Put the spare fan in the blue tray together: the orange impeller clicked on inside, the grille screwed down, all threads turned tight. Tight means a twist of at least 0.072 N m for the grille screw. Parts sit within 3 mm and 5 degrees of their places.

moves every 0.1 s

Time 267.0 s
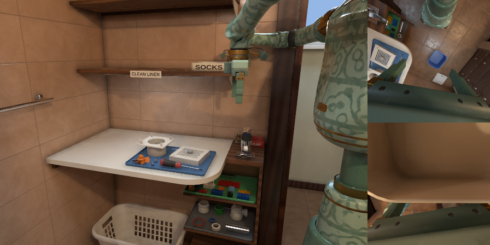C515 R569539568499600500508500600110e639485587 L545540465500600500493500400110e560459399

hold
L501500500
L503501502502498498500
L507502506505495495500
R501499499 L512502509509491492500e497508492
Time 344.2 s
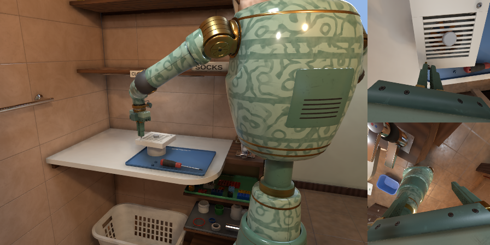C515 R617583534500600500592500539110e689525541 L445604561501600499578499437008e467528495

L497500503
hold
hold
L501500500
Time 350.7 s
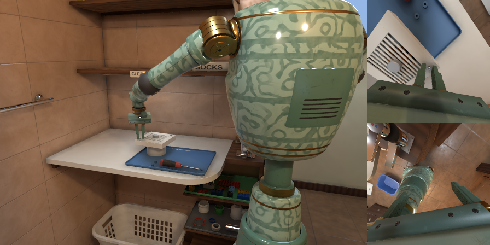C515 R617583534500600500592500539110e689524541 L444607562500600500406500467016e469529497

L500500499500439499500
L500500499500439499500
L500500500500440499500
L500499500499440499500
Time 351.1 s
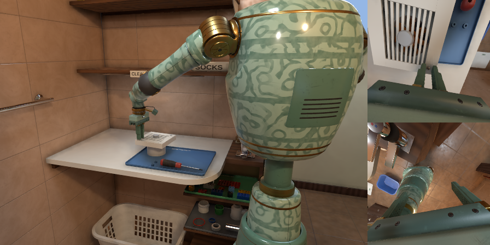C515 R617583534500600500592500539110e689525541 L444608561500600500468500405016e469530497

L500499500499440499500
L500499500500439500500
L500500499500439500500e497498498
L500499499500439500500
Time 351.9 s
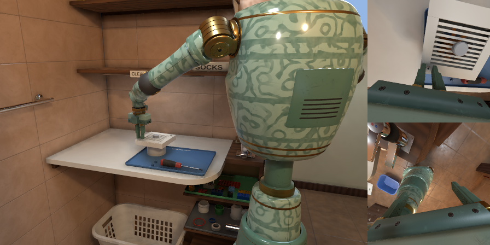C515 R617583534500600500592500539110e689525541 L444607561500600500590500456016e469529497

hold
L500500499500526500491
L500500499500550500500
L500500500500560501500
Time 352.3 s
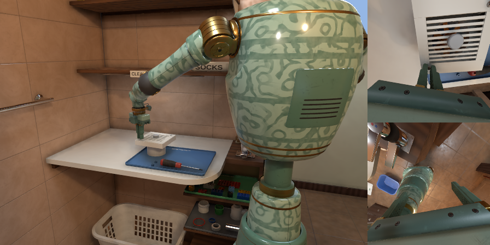C515 R617583534500600500592500539110e689525541 L444607561500600500568500427008e469529497

L500500500501561501500
L500500500500561500497
L500500500500561500500
L500500500500561501500
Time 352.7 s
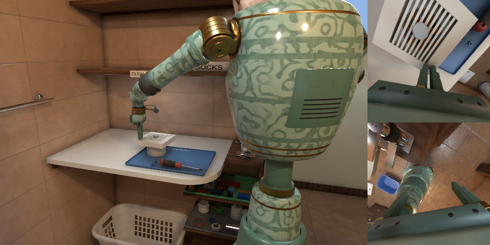C515 R617583534500600500592500539110e689525541 L444607561500600500485500401007e469530497

L500500500501560501500
L500500500500560501500
L500500500500560501500
L500500500500561500500e499497502
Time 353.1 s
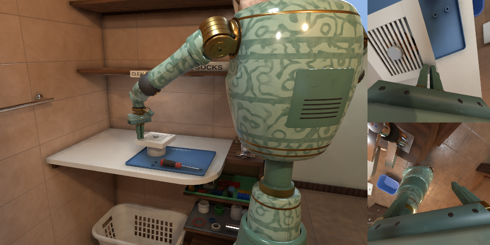C515 R617583534500600500592500539110e689525541 L444607561500600500414500450007e469530497

L500500500500561500500
L500500500500561501500
L501500500500561501500
L501500500500561501500
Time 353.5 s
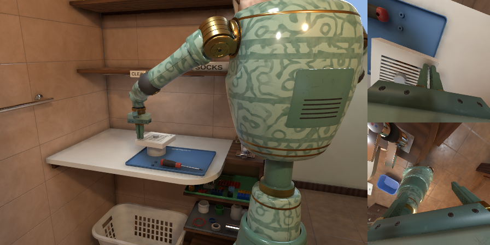C515 R617583534500600500592500539110e689525541 L444607561500600500407500536007e469529497

L501500500501560500500
L501500500501560500500
L501500500500561501500
L501500500500561501500
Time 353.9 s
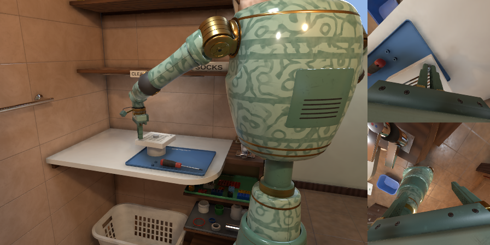C515 R617583534500600500592500539110e689525541 L444607561500600500470500595007e469529497

L501500500500561501500
L501500500501561501500
L501500500501561500500
L501500500500560500500e499497502
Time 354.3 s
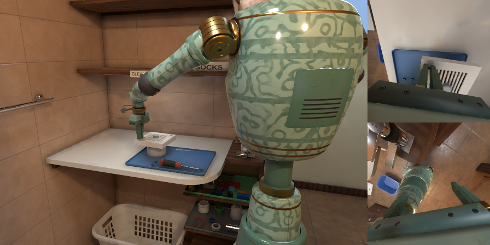C515 R617583534500600500592500539110e689525541 L444607561500600500556500583007e469530497

L501500500500561501500
L501500500500561501500
L501500500500557500500
L501500500500536500500
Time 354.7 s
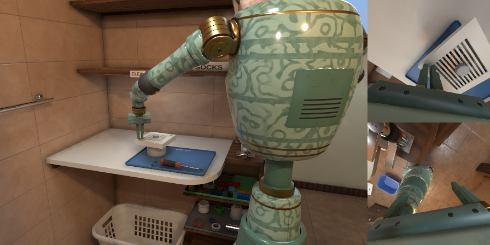C515 R617583534500600500592500539110e689525541 L444607561500600500599500510007e469529497

L501500500500514500500
hold
hold
L501500500500474499509
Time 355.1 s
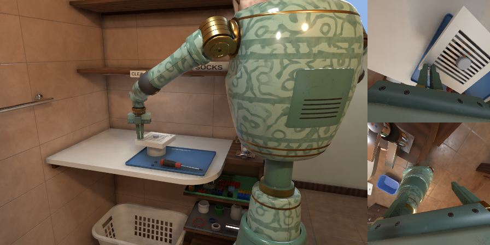C515 R617583534500600500592500539110e689525541 L444607561500600499600500498007e469529497

L501500500500449499500
L500500500500440500500
L499500500500440500500
L500500499500439499500
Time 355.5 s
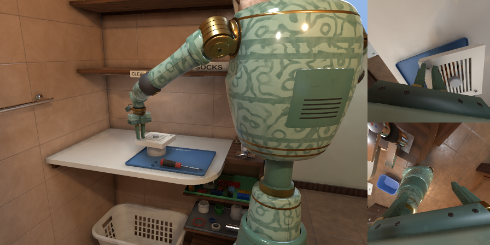C515 R617583534500600500592500539110e689525541 L444608562500600500571500570016e469529498

L500500499500439499500
L500499500500439500500e498497500
L500499500500439500500
L500499500500439499500
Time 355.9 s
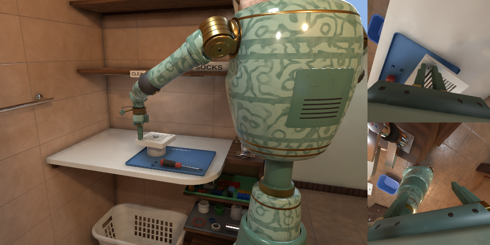C515 R617583534500600500592500539110e689525541 L444608562500600500489500599016e468529497

L500500499500439499500
L500500499499439499500
L500499499499439499500
L500499500500440499500
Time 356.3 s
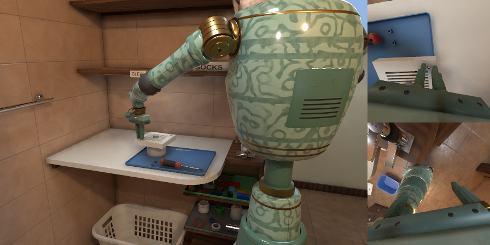C515 R617583534500600500592500539110e689525541 L444608561500600500415500553016e469529498

L500500500500439500500
L500500500500439500500
L501499500500440499500
L501499500500439499500e498497500
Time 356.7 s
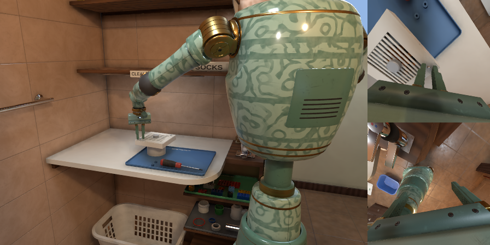C515 R617583534500600500592500539110e689525541 L444608561500600500406500467016e469530497

L500499499500439499500
L499499499500440499500
L500500499500440499500
L501500500500439499500
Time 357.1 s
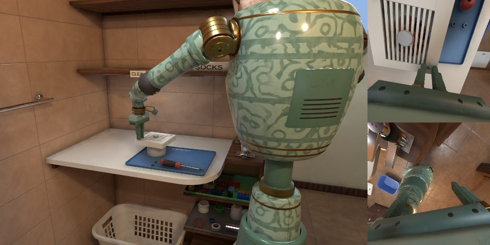C515 R617583534500600500592500539110e689525541 L444608561500600500467500406016e469529497

L501500500500439499500
L500500500500439499500
L500499500500439500500
L500499500499440500500
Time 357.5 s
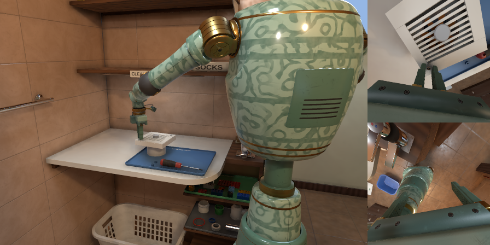C515 R617583534500600500592500539110e689525541 L444608561500600500553500415016e469530497

L500499500500444499500
L500500500500464499500
L500500499500486500500
hold
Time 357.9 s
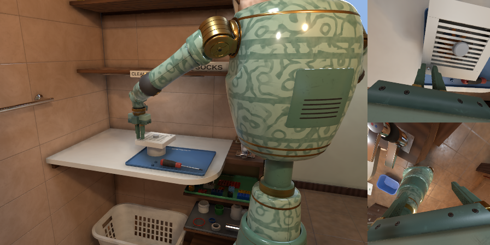C515 R617583534500600500592500539110e689525541 L445608561500600500590500456016e469530497

hold
L500499499500526500490
L500499500500550501500e498497500
L500500500500560501500
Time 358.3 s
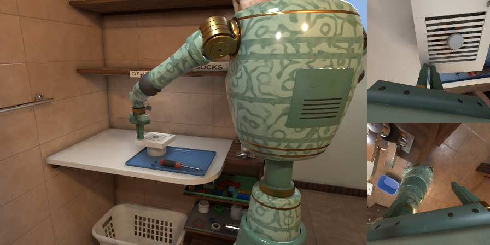C515 R617583534500600500592500539110e689525541 L444608561500600500568500427008e469530497

L500500500500560501500
L500500500500561500497
L500500500500561500504
L500500500500561500500
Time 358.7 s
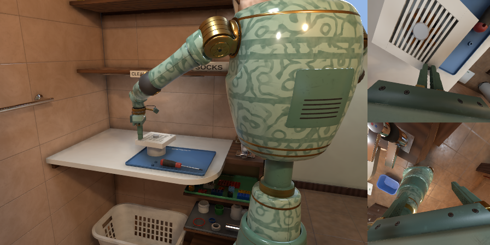C515 R617583534500600500592500539110e689525541 L444608561500600500485500401008e469530498

L500500500501561501500
L500500500501561501500
L500500500500561501500
L500500500500561501500
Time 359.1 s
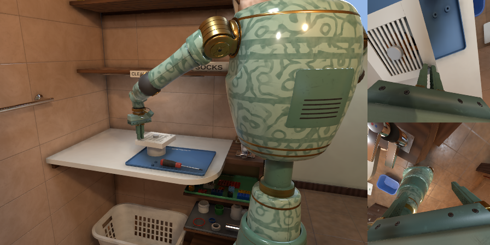C515 R617583534500600500592500539110e689525541 L444608561500600500414500449008e469530497

L501500500500561501500
L501500500500560501500e499497501
L501500500500561500500
L501500500500561500500
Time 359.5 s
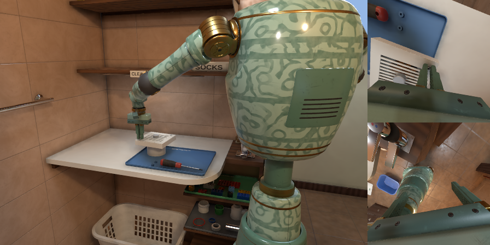C515 R617583534500600500592500539110e689524541 L444608561500600500407500536008e469529497

L501500500500561501500
L501500500500561501500
L501500500500561500500
L502500500500561500500
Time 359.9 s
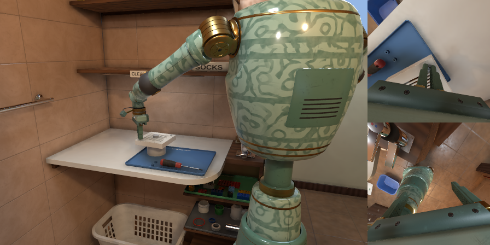C515 R617583534500600500592500539110e689524541 L444608561500600500470500595008e469529498

L502500500501561501500
L501500500501561500500
L501499500500560500500
L501500500500561501500
